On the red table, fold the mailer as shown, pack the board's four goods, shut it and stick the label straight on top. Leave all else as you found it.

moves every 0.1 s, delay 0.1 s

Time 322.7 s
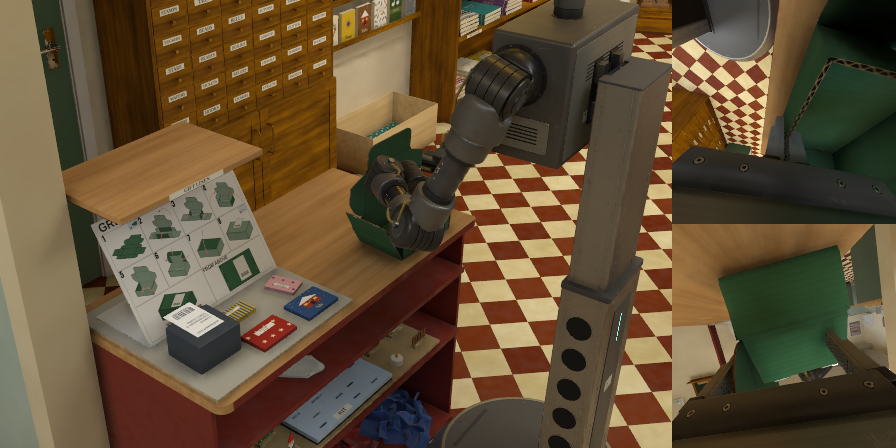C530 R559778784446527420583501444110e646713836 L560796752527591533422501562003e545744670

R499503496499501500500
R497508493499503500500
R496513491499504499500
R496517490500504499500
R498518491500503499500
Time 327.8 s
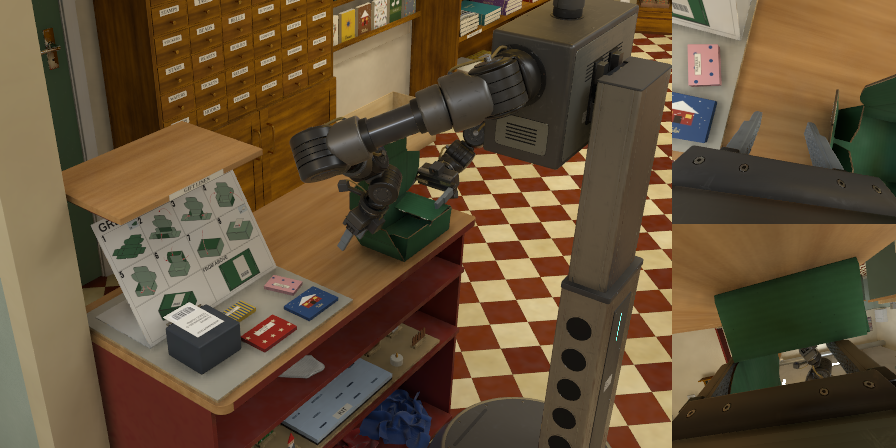C530 R555785779441525423579500439110e645720830 L510782720463588529562500579060e491692656

L535492536
L540497531e524503577
L543503524e528496579
L534510519e527504555
L525517517
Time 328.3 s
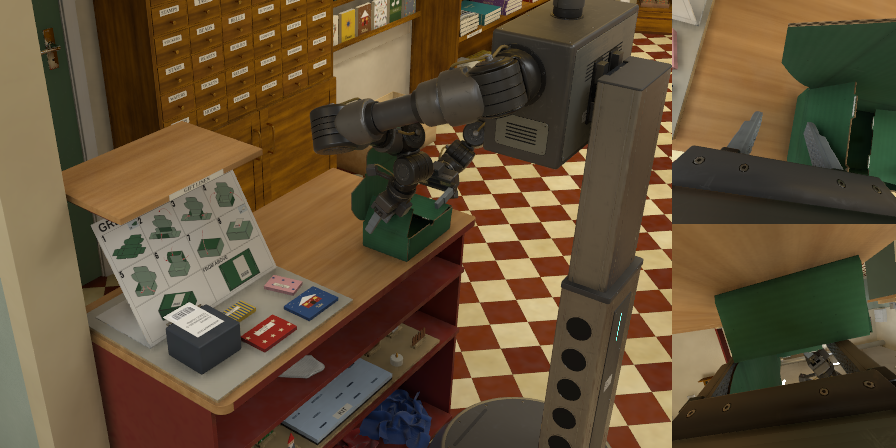C530 R555785780441525423579499439110e644720830 L528780735463588529562500579059e499694690

L512523515
L501527514
L492530512
L488531510
L486529508e501504496
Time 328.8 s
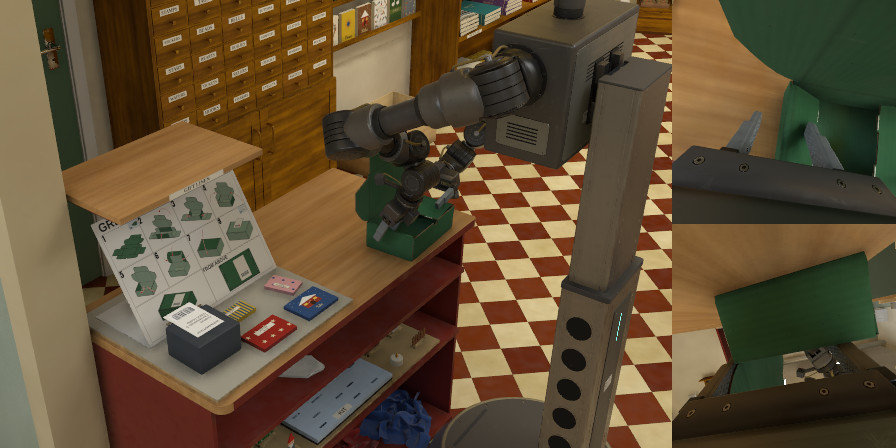C530 R556785780440525424579500438110e645720830 L531792743463588529562500579060e505700696

L488523506e501502499
L491515504e501501501
hold
hold
hold
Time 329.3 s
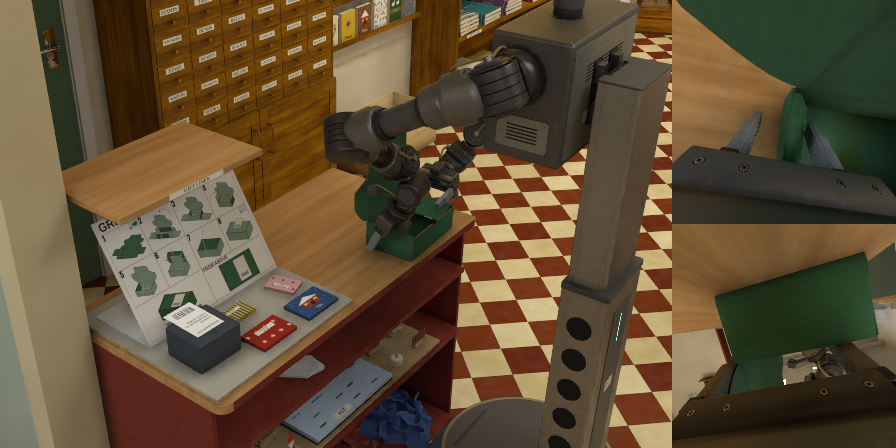C530 R556785780441525423579500439110e645720830 L527800745463588529562500579060e506701696

L499500499500500500460
L499500499500500500460
L499500499500500501460
L499500499500500501460
L499500499500500500460
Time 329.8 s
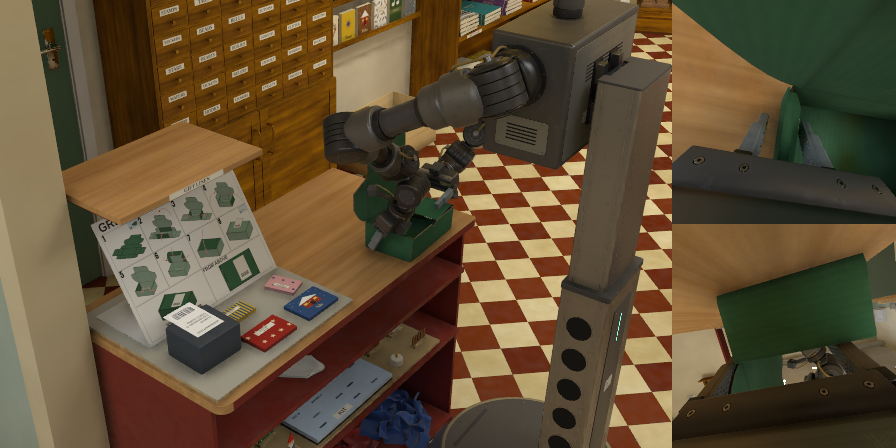C530 R555785779441525423579500439110e644720830 L527799745463588530562500579036e506701695

L498501499499499500471
L499501499499500501500
hold
hold
hold
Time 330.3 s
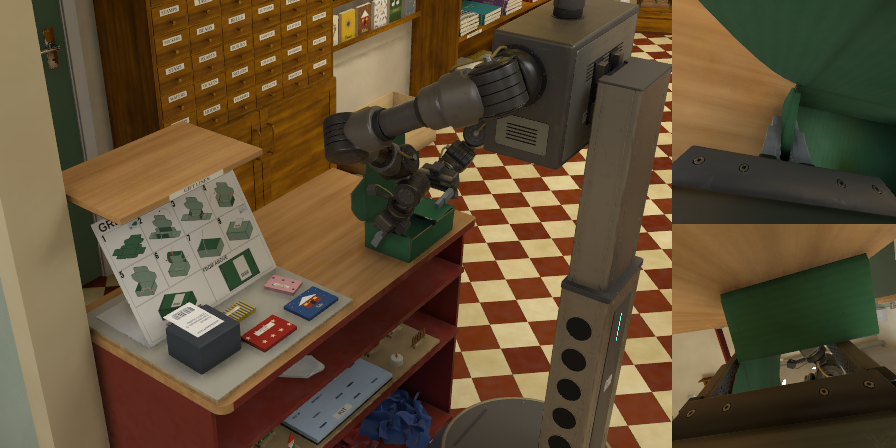C530 R555785779441525423579499439110e645720830 L526799745463588528561500579009e506701695

L502508501500501500497
L502513501
L502518500
L502520500500501499507
L501518500500502499500
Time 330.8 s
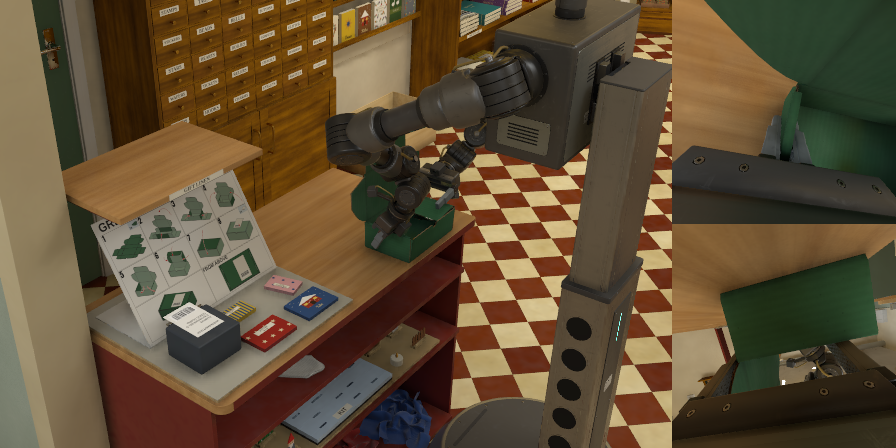C530 R556785779441525423579500439110e644720830 L527801745463589528560501580010e506702695

L500513501
L500509501
L499504502
hold
hold
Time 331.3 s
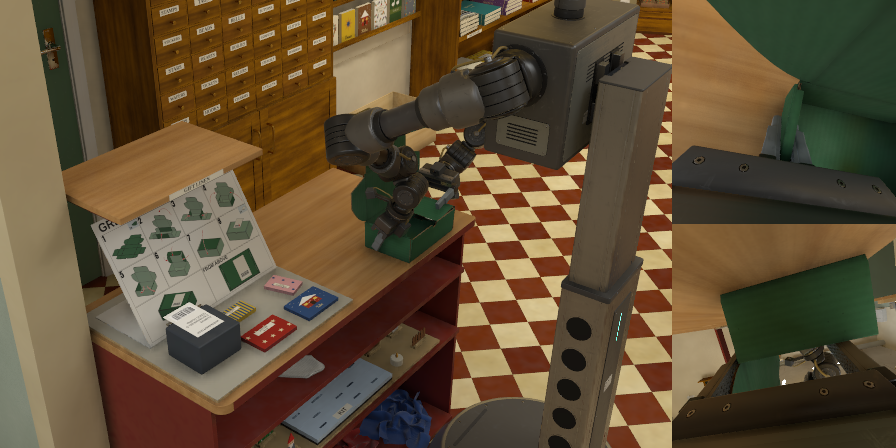C530 R556785779441525423579499439110e645720830 L527802745465590526560500580009e506702695

hold
hold
hold
R504494510
R510486520
R522485534
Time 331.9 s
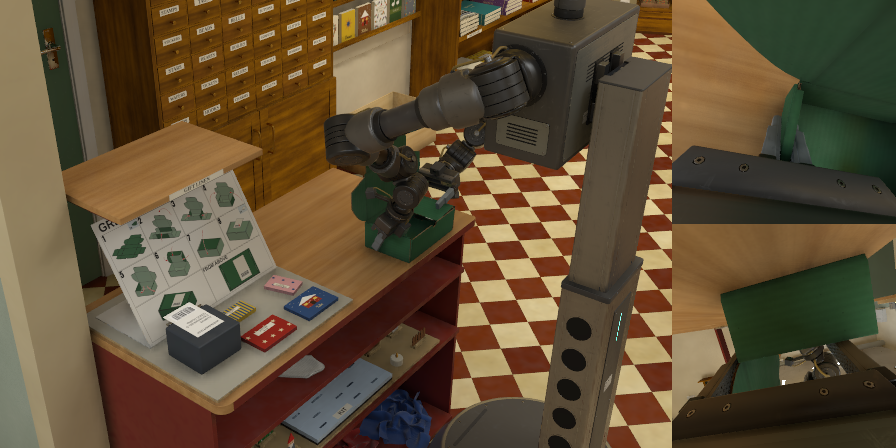C530 R556785780441525423579499439110e645719831 L527802745465590527561500579009e506702695

R532491541501500500500
R536494544503498500500 L499503501
R534494540508495501500
R525495526516491502500
R516498510523487503500
